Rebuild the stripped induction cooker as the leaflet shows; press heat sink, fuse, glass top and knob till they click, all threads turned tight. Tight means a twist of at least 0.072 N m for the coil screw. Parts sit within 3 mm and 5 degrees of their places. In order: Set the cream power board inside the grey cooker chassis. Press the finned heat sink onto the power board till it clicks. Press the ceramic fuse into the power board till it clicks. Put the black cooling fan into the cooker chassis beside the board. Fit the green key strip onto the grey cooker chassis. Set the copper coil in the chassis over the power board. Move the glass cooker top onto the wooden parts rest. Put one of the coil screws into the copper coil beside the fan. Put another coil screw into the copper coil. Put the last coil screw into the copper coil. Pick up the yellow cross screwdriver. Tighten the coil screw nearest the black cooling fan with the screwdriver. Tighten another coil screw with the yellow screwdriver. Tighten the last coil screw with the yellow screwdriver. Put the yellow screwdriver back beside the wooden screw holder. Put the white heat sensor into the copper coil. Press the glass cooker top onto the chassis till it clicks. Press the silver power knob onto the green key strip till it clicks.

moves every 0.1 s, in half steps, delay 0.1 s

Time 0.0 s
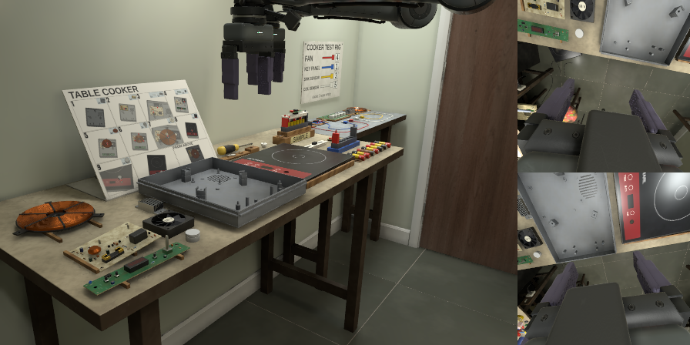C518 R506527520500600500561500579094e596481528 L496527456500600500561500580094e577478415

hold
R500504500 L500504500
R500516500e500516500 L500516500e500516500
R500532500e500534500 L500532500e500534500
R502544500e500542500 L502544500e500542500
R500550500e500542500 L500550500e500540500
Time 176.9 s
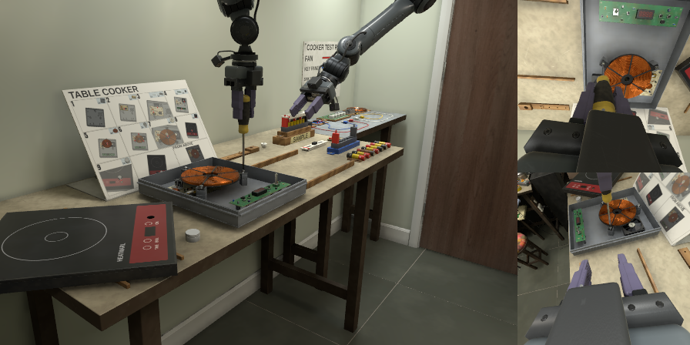C518 R532553557444554438426500567046e628464607 L492550524499600499439498421032e484441463

L498500500500386502500
L500500500500384500500
L502500500500384500500
L500500500500386500500
L500500502500386500500e512520490
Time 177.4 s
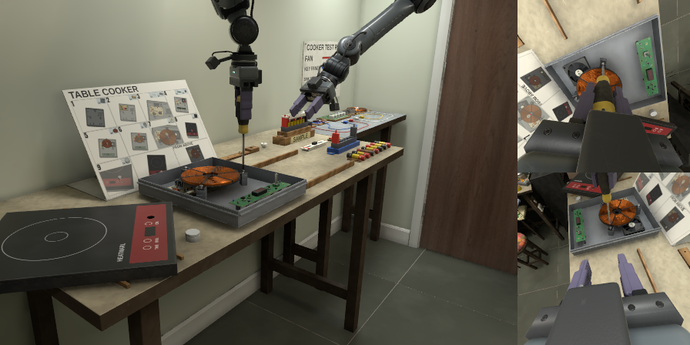C518 R532553558444554438426500567046e628464607 L492550524501600499553498415032e488450458

L500500500500386500500
L502498500500386500500
L502500500500386500500
L500500500500384500500
L500500502500384500500
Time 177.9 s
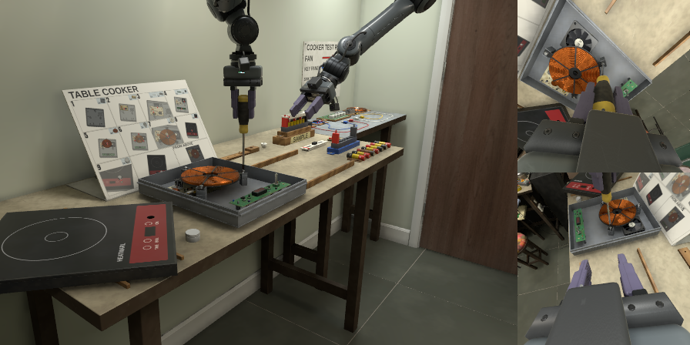C518 R532553557444554438426500567046e628464607 L492550524502600500600498499032e491455455

L500500500500386500500e514518490
L500500500500386500500
L500500502500386500500
L500500502500386500500
L500500500500392500500
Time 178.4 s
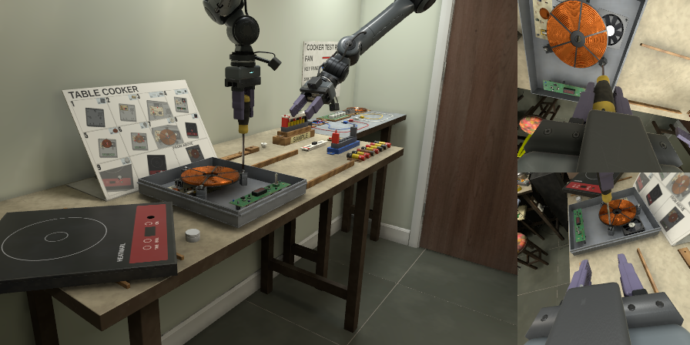C518 R532553557444554438426500567046e628464607 L492550524501600501535498594032e497463453

L500500500500434500500
L500500500500478500500
hold
hold
L500506500500508500500
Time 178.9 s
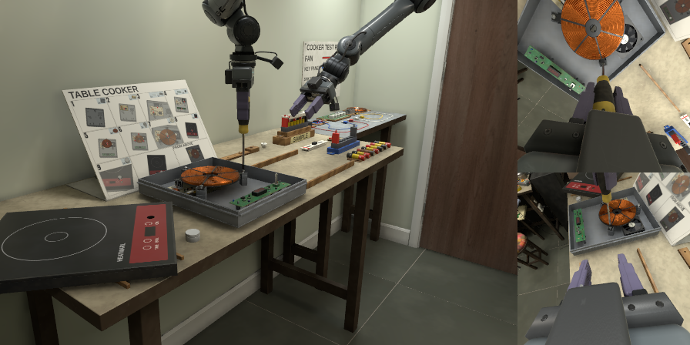C518 R532553557444554438426500567046e628464607 L492550524501600501506499600032e499465452

L500510500500522500500
L502508500500560500500
L502506500500596500500e478478508
L500504498500610500500
L500504498500614500500
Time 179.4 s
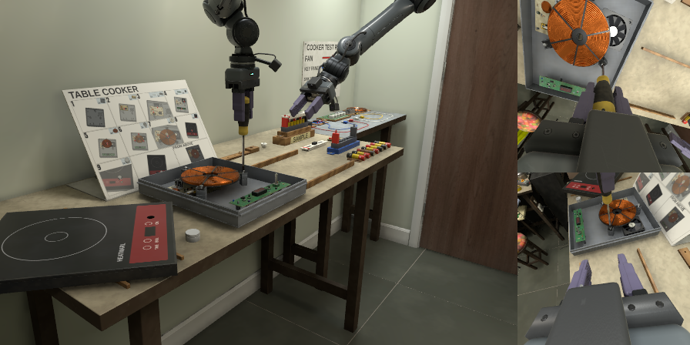C518 R532553557443554438426500567046e628464607 L492551524502600501566498575031e495461454

L502504498500616500500
L500504498500616500500
L500504498500614500500
L500504498500616502500e483474513
L500504498500616502500
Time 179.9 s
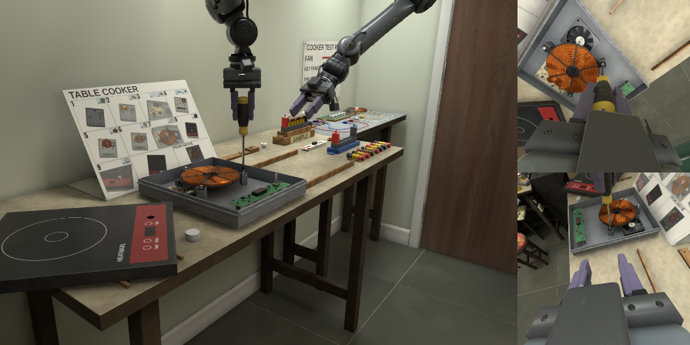C518 R532553557443554438426500567046e628464607 L492552524502600499597498475031e491454457

L500504498500616502500
L500504498502614502500
L498504498502614500500
L498504500500614500500e485470515
L500504500500616502500
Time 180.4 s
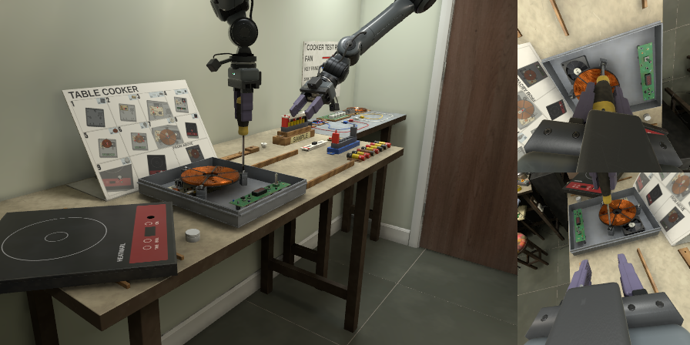C518 R532553557443554438426500567046e628464607 L491552524501600498522498403031e487447460

L500504500502616502500
L500504500502616502500
L500504500502616500500
L500504500500614500500
L500504500500614502500e490466521
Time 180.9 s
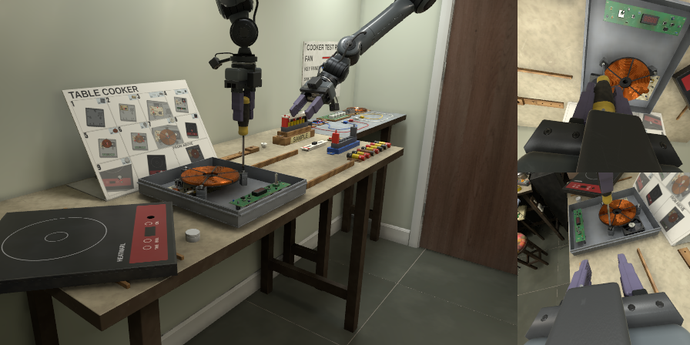C518 R532553557443554438426500567046e628464607 L491552524499600499423499437031e484440465

L500504500502616502500
L500504500500616500500
L500504500500606502500
L500504498502566502500
hold
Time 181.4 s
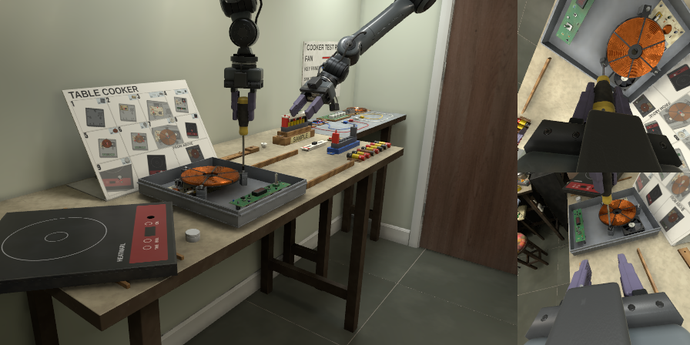C518 R532553558443554438426500567046e628464607 L492552524499600500403499523031e482433469

hold
L498504500500500502500
hold
L498498500500496502500
L498492500500484502500
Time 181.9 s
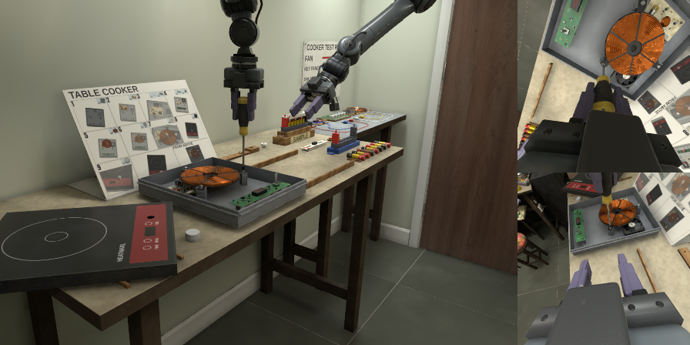C518 R532553558444554438426500567046e628464607 L492552524499600500404499527031e482432470

L498492500500444500500
L500496500500404500500
L502500498500388500500
L500500498500386500500
L498500500500386500500e507524485
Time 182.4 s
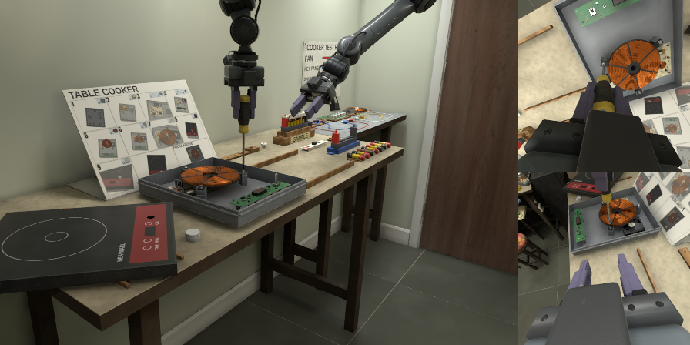C518 R532553557444554438426500567046e628464607 L492550524499600499416499445031e483438465

L500500500500386500500
L500500500500386502500
L500500498500384500500
L502500500500386500500
L500500500500386500500
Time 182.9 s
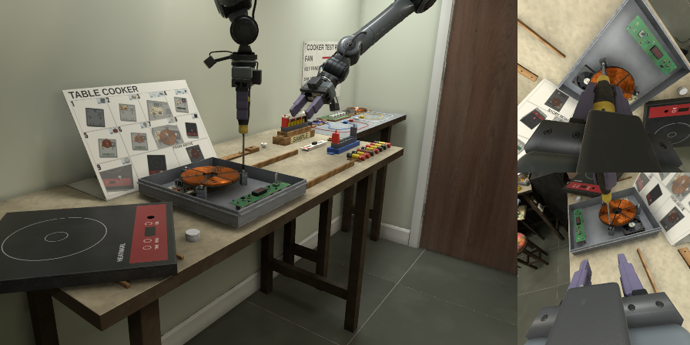C518 R532553557444554438426500567046e628464607 L492550524500600499512499401031e486446460

L502500502500384500500
L500500500500386500500e512520490
L500500500500386500500
L500500500500386500500
L502502500500384500500
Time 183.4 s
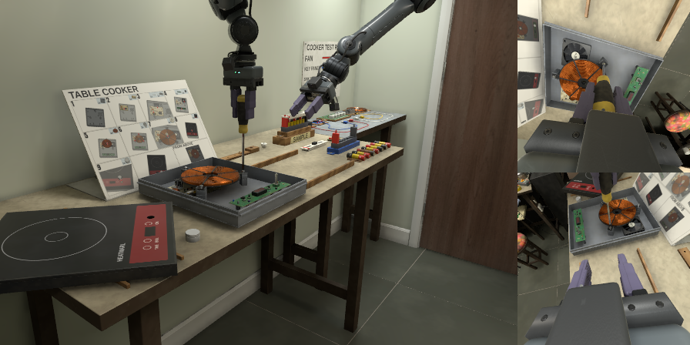C518 R532553558444554438426500567046e628464607 L492550524501600499594499466031e490453457

L500500502500384500500
L500500502500386500500e512520490
L500500500500386500500
L500500500500386500500
L500500500500386500500
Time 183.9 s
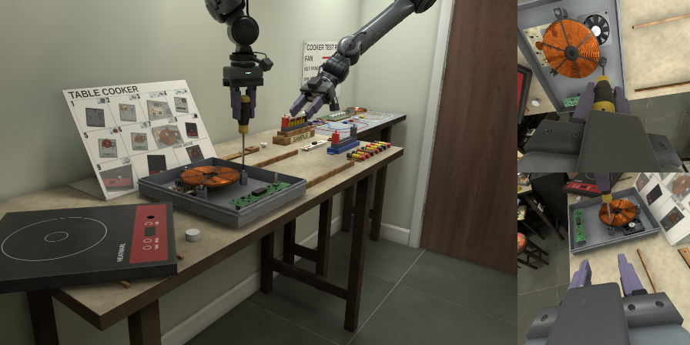C518 R532553557444554438426500567046e628464607 L492551524501600501579499561031e493458454

L500500502500384500500
L500500500500394500500
L500500500500436500500
L500498500500478500500
hold
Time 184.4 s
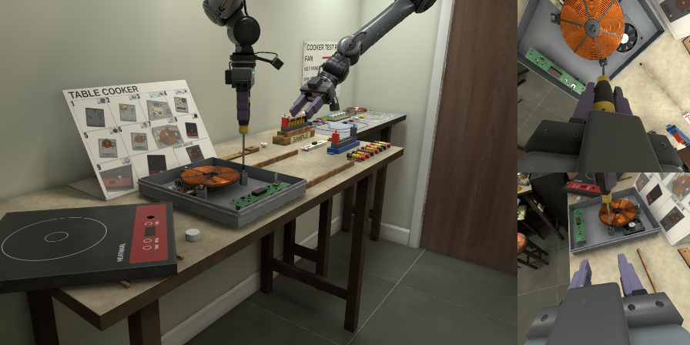C518 R532553557444554438426500567046e628464607 L492551524500600501506499600031e498464452

L500500500
hold
hold
L500506500500508500500
L500512500498522498500
L500508500498558498500e486484510
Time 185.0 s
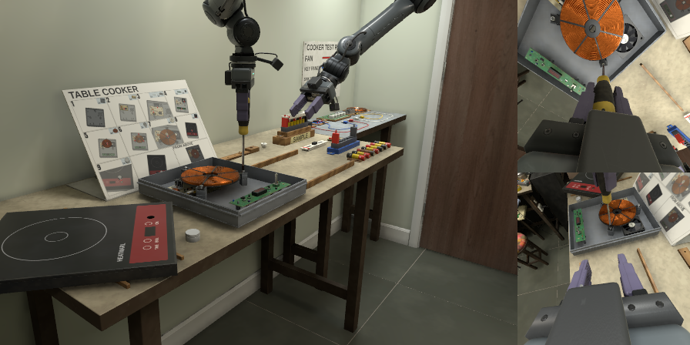C518 R532553557444554438426500567046e628464607 L491551524501600501514499599031e498464453

L502506498500596500500e480478508
L502504498500612500500
L502504498500614500500
L500504498500614500500
L500504498500616500500
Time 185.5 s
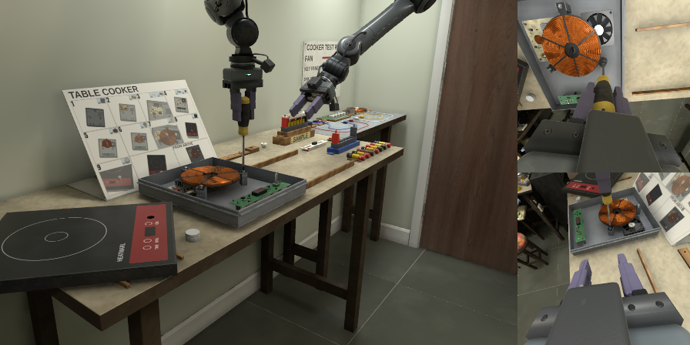C518 R532553557443554438426500567046e628464607 L492552524502600500591499540031e493458455

L500504498500616502500e482472511
L500504498500614502500
L500504498500616502500
L500504498500616502500
L498504500500614500500
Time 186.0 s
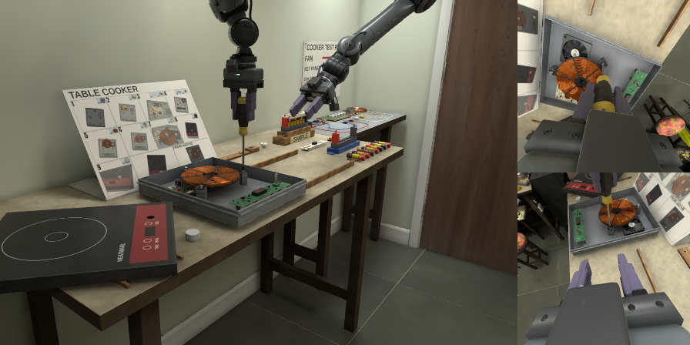C518 R532553558443554438426500567046e628464607 L492552524501600499584499445031e489452458

L498504500500614500500
L500504500502616502500e485472514
L500504500502616502500
L500504500502616502500
L500504500502616502500
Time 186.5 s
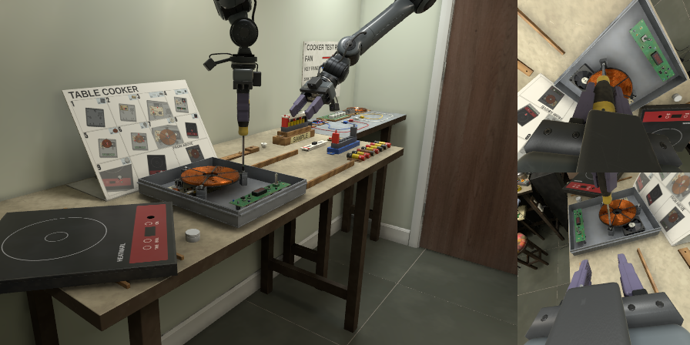C518 R532553557443554438426500567046e628464607 L492552524500600499489499401031e486445462

L500504500500614500500
L500504502500614500500e492468523
L500504500500616500500
L502504500502616502500
L502504500502614502500
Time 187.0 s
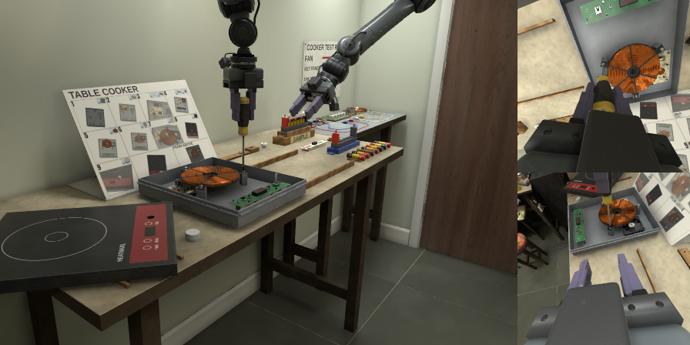C518 R532553558443554438426500567046e628464607 L492552524499600500403499476031e483435468

L500504500500606500500
L500504500500566500500
L500504500500522502500
hold
hold
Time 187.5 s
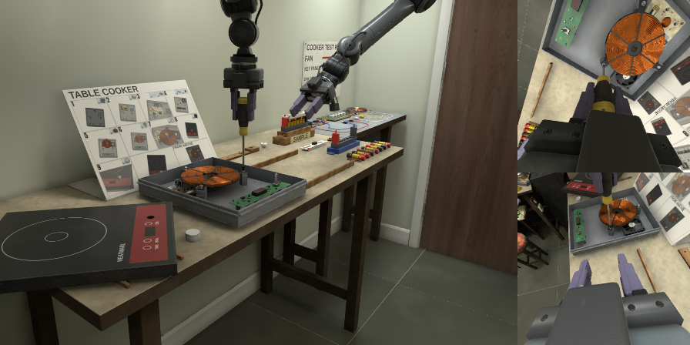C518 R532553557444554438426500567046e628464607 L492552524499600500404499527031e482431471

L498498498502496500500
L500492498502484500500
L500492500500446502500
L500496502500406500500e503520486
L500500500500388500500
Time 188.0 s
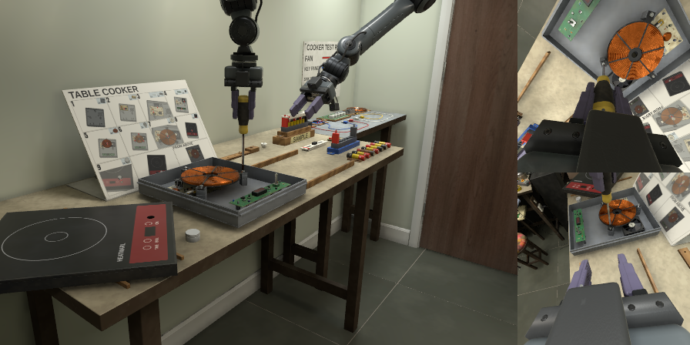C518 R532553558444554438426500567046e628464607 L492551524499600500401499486031e482433468

L498500500500386500500
L500500500500386500500
L500500500500386500500
L500500500500384500500
L500500500500384500500e508524487
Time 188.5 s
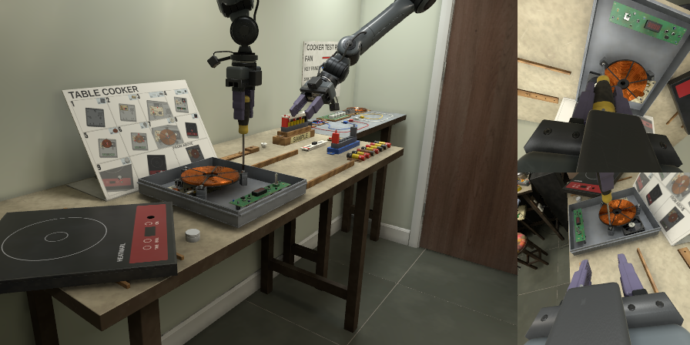C518 R532553558444554438426500567046e628464607 L492551524499600499468499405031e484442462

L500500500500386500500
L500500500500386500500
L502500500500386500500
L500500500500386500500
L500500500500384500500
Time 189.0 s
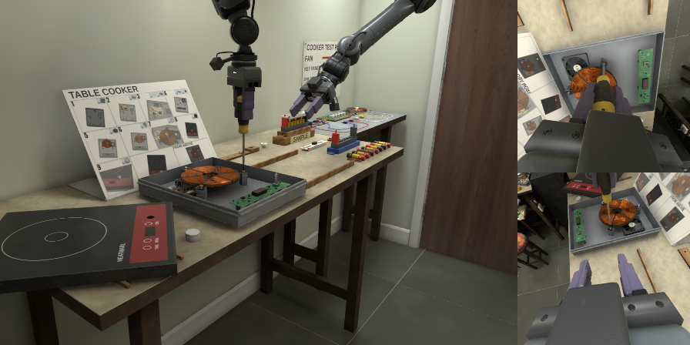C518 R532553557444554438426500567046e628464607 L492551524500600499562499422031e487448459

L500500500500386500500e512520490
L500500500500386500500
L500500500500386500500
L502500500500384500500
L500500502500384500500
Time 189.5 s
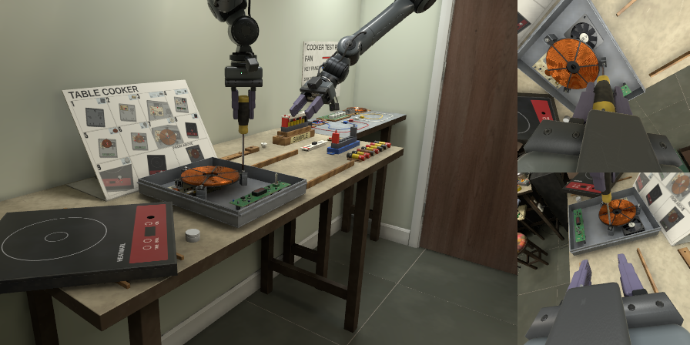C518 R532553557444554438426500567046e628464607 L492551524501600500595499532031e492456455

L500500502500386500500
L500500500500386500500e514520492
L500500500500386500500
L500500500500394500500
L500500500500434500500
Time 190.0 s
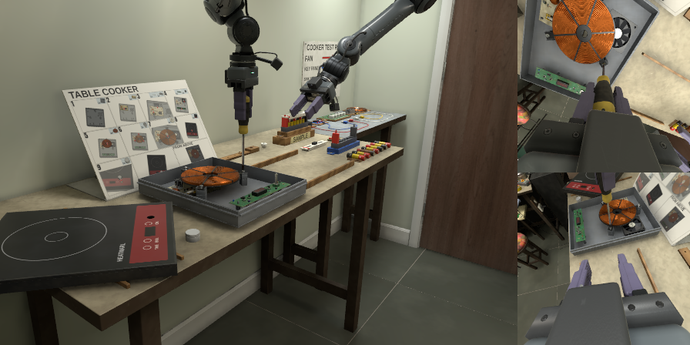C518 R532553557444554438426500567046e628464607 L492551524501600501516499599031e497463453

L500500500500478500500
hold
L500500500500500500500
hold
L500506500500508500500
L500510500500522498500
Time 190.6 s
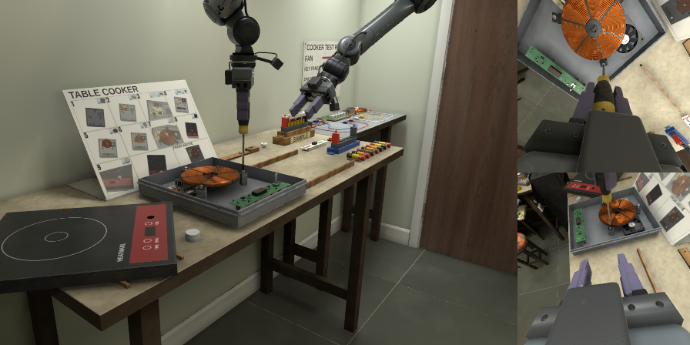C518 R532553557444554438426500567046e628464607 L492551524501600501506499600031e497463453

L500508500500558498500
L502506500500596500500
L502504498500612500500e480474508
L500504498500614500500
L500504498500614500500
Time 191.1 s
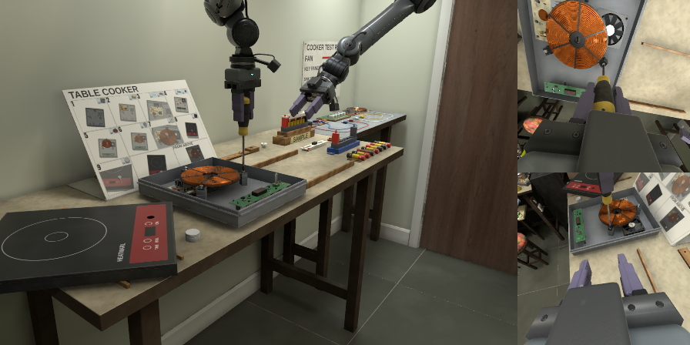C518 R532553558443554438426500567046e628464607 L492552524501600500574499568031e493458455

L502504498500616500500
L500504498500616502500
L500504498500614502500e483472513
L500504500500614500500
L500504500500616500500
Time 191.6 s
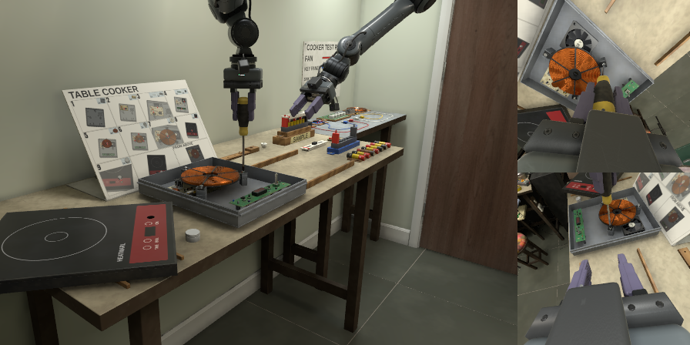C518 R532553557443554438426500567046e628464607 L492552524501600499597499475031e490452457

L500504500500616502500
L500504498502616502500
L500504500502614500500e485472514
L500504500500614500500
L500504500500616502500
